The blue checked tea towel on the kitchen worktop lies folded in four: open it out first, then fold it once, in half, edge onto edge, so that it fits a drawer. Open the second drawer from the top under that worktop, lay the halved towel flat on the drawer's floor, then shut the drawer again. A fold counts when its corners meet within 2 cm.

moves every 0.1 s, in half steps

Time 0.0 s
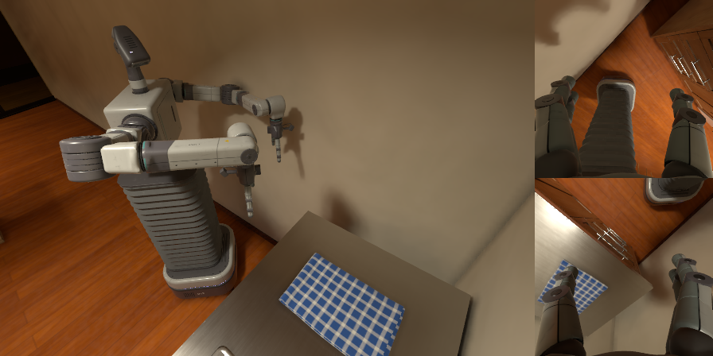C539 R478650405500600500492500600126t500425646i512574647m488574647e390579372 L505669507500600500508500400126t500575645i512426647m488426647e444623582

R496496502 L496496502
R497496501
R499496497
R502494489499498497500
R504492479499496494500 L499498502
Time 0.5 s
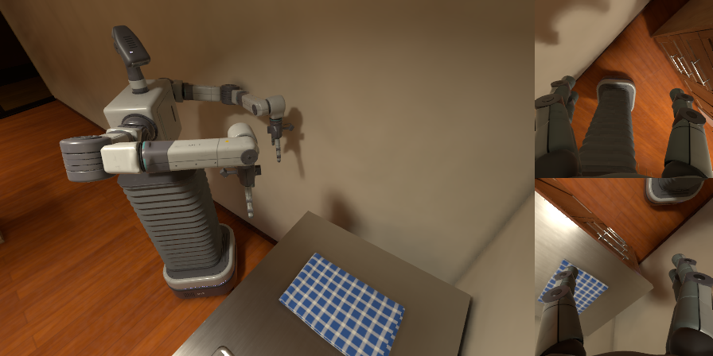C539 R478650404500600500491500600126t500425646i512574647m488574647e390579372 L504669507500600500508500400126t500575645i512426647m488426647e444623582

R506490468498494492500
R510490459499492490500
R513488451499492490500
R514490442498490489500e487516491
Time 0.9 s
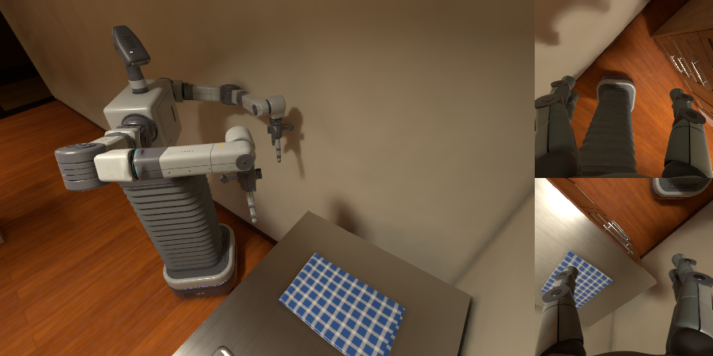C539 R481648396506600500486501599126t500425646i512574647m488574647e387584369 L505669507500600500508500400126t500575645i512426647m488426647e444623582

R514490435496488488500
R514492431494486487500
R515494426494484487500
R514498423494482487500e489540488
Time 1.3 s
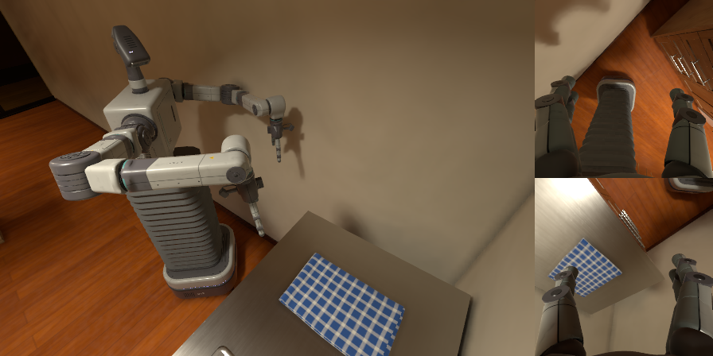C539 R485647381515599499477505597126t500425646i512574647m488574647e383589367 L505669507500600500508500400126t500575645i512426647m488426647e444623582

R514504421493480488500e492548487
R514510423490480489500e495550490
R517512427490478489500e501552491
R518518433489474491500e507556493
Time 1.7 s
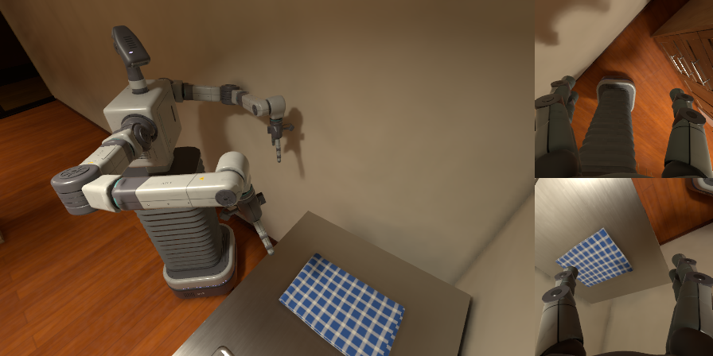C539 R489650365524597497463512592126t500425646i512574647m488574647e381598365 L505669506500600500508500400126t500575645i512426647m488426647e444624582

R522522438488470492500e515558495
R524528444486468493500e521560497
R529530452484466495500e528562501
R533530460483464496500e536558504
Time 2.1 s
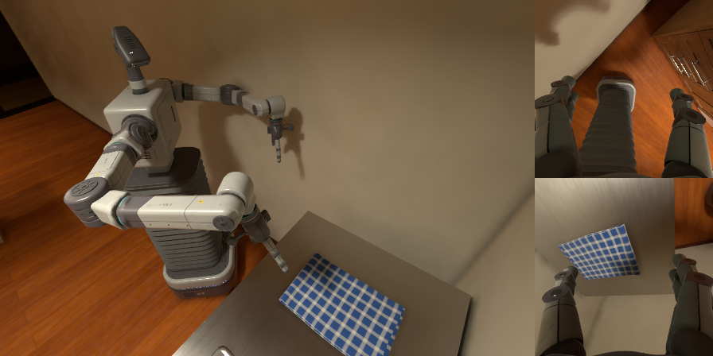C539 R495656353529595495444522580126t500425646i512574647m488574647e384609364 L505669507500600500508500400126t500575645i512426647m488426647e445624582

R540528469481462500500e542548509
R545524479478460500500e549538513
R552518486476456501500e558536517
R558510492475454502500e565530521
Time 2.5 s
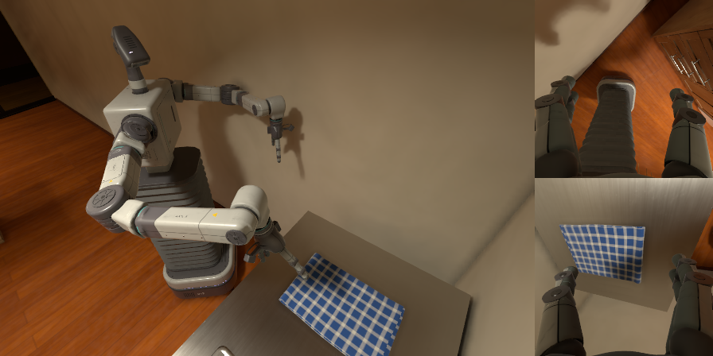C539 R505662347531594490424531557126t500425646i512574647m488574647e394617366 L505669506500600500508500400126t500575645i512426647m488426647e444623582

R556504498475456502500e562518522
R555498503472456506500e565510526
R553492506472456510500e568504530
R548486510471458515500e569496533
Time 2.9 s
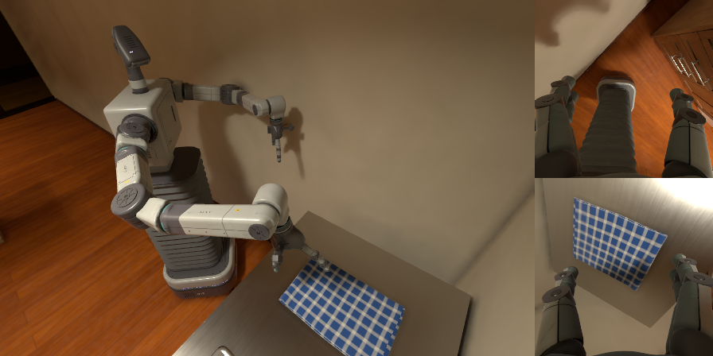C539 R517662347531594483409534524126t500425646i512574647m488574647e406619371 L505669507500600500508500400126t500575645i512426647m488426647e444623582

R546476513470460516500e568488535 L496498502
R543464514467460517500e565480536
R542454513469462515500e562476536
R537448510470466516500e559470538
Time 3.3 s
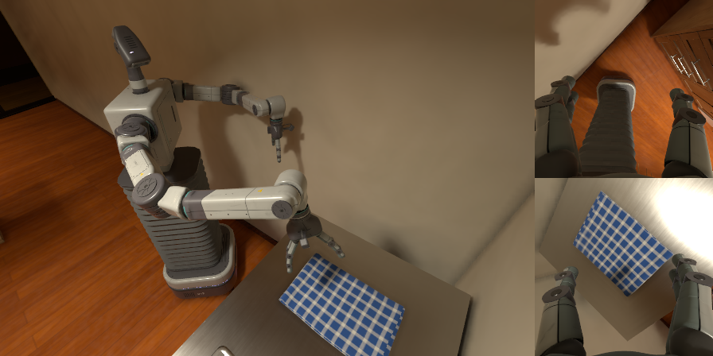C539 R527656348526592471404525491126t500425646i512574647m488574647e418616378 L505669507500600500508500400126t500575645i512426647m488426647e444623582

R531444508473470516500e550470537
R524438506473474516500e544464536
R519440503474478514500
R517440504478480512500
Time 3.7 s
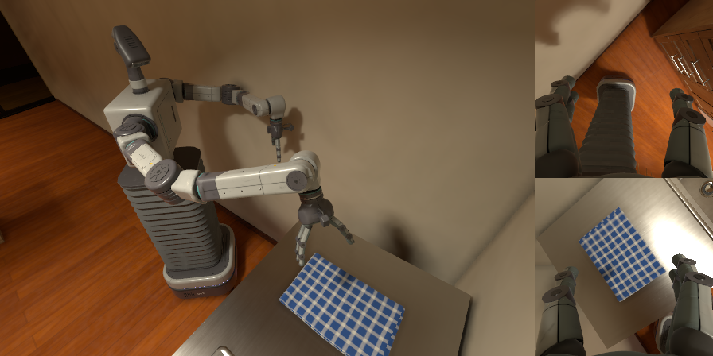C539 R533645349523588459406510469126t500425646i512574647m488574647e426609384 L505669507500600500508500400126t500575645i512426647m488426647e444623582

R512444503481484511500
R508448503483488508500
R506456502486490507500
R503464502488492507500
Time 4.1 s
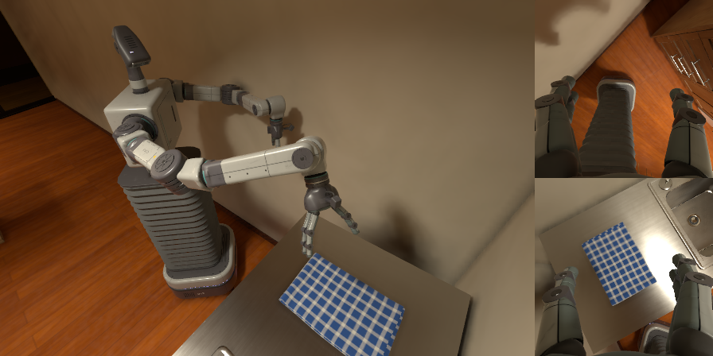C539 R536635349521584451409499459126t500425646i512574647m488574647e430604388 L505669507500600500508500400126t500575645i512426647m488426647e444623582

R499474502492494505500
R498484503
hold
hold
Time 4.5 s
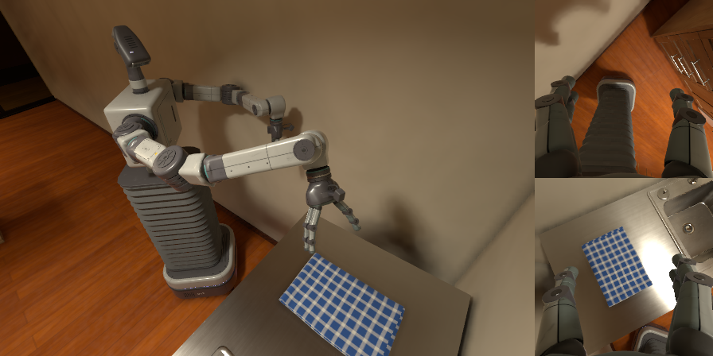C539 R536632349521583449410495456126t500425646i512574647m488574647e431602389 L505669507500600500508500400126t500575645i512426647m488426647e444623582

R496496502
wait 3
R495494504
R492492505
hold
hold
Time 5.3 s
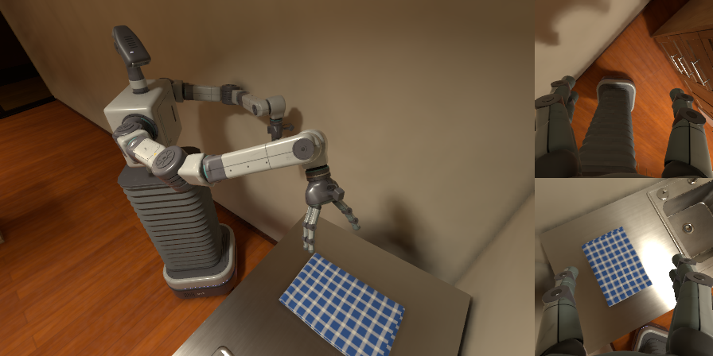C539 R536631349521583449410496456126t500425646i512574647m488574647e431602389 L505669507500600500508500400126t500575645i512426647m488426647e444623582

hold
hold
Le503476499
R495496504 Le505450503
Le505436503
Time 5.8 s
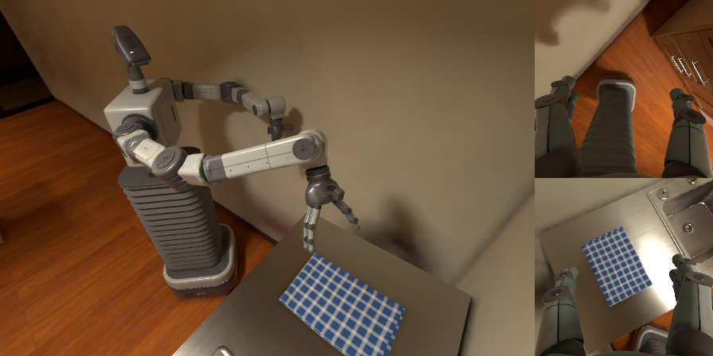C539 R536631349521583449410496456126t500425646i512574647m488574647e431602389 L505669506500600500508500400126t500575645i512426647m488426647e445619583

Le502438501
Le499440497
L494500484493502500500t500495500i500505500m500505500e501452484
L487506444480508501500t500489500i500511500m500511500e501490477
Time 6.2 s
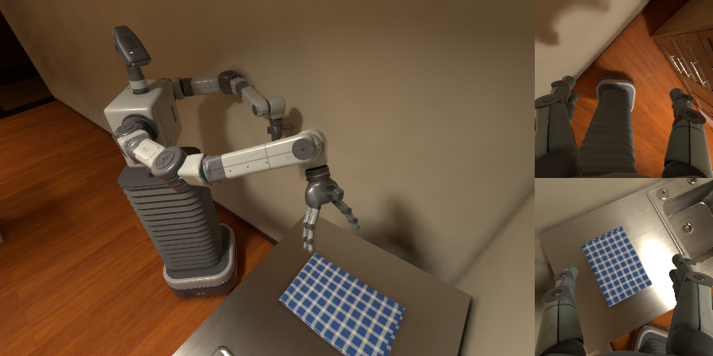C539 R536631349521583449410496456126t500425646i512574647m488574647e431603388 L504669505500600499508499400126t500574646i512427647m488427647e445606583

L478514409469512504500t500488500i500512500m500512500e504524464
L475522395465514506500t500490500i500511500m500511500
L476514391463514505500t500493500i500511500m500511500
L475508395463514505500t500495500i500511500m500511500
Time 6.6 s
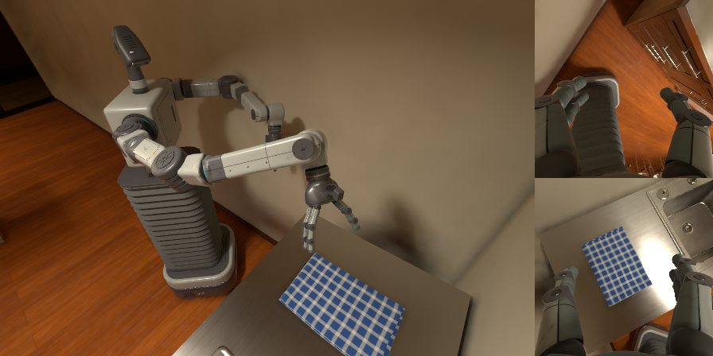C539 R536631349521583449410496456126t500425646i512574647m488574647e431602388 L500673484495597476499476403100t500560646i512443647m488443647e445613577

L471502398463514505500t500495500i500511500m500511500
L470502397462514504500t500494500i500504500m500504500e495536456
L468498395461514505500t500492500i500504500m500504500
L468492403462514504500t500491500i500503500m500503500
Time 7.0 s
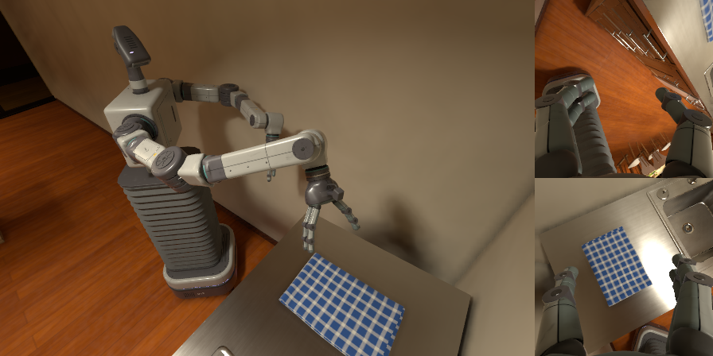C539 R536631349521583449410496456126t500425646i512574647m488574647e431603388 L495674462488587453491452413084t500553646i512451647m488451647e445620568

L465486403461514505500t500498500i500505500m500505500
L465486408463514505500t500502500i500501500m500501500e484534444
L464482409463514505500t500498500i500501500m500501500e483522441
L464476417462514504500t500493500i500505500m500505500e483520446
